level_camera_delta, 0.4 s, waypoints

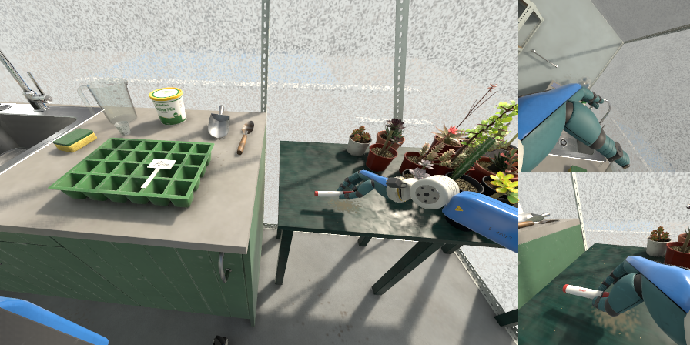R 264 460 424, -68 73 6, 9 0 100, 3, tips 15 34 124, 16 60 124, 6 45 63. L -467 -31 326, -3 7 100, 98 20 2, 96, tips 15 12 123, 21 -106 124, 4 -106 125. Base. Head 6 41. Camera 1282, 0 66 75, 100 0 0

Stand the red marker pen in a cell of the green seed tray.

R499496500499502500497t501514496i502487495m500500500 L500500500 B500500500
